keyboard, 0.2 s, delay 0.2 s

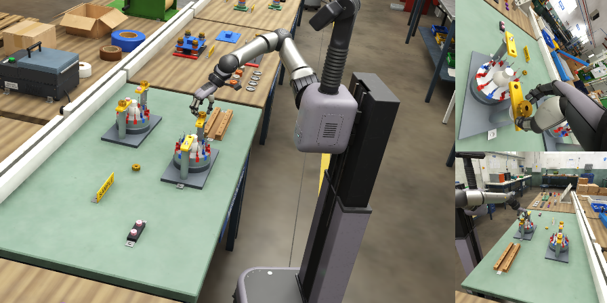R 0 828 1657, 1 100 0, -86 1 -51, 36, tips 12 15 104, 20 63 105, 6 63 105, -8 34 55. Base. Camera 1000, 6 51 86, 99 -11 0

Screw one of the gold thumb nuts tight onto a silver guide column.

> q21 x1
